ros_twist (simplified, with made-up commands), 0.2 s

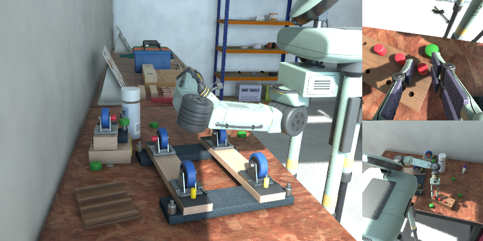R 357 -272 80, -70 -12 -71, -17 99 0, 30. Base. Camera 746 1062 513, -14 -94 -31, -99 14 3

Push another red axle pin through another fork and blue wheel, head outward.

twist: {linear: {x: 0.000, y: -0.001, z: -0.022}, angular: {x: 0.00, y: 0.00, z: 0.00}}
gripper: {position: 0.030}
cmd_vel: {linear: {x: 0.000, y: 0.000}, angular: {z: 0.00}}
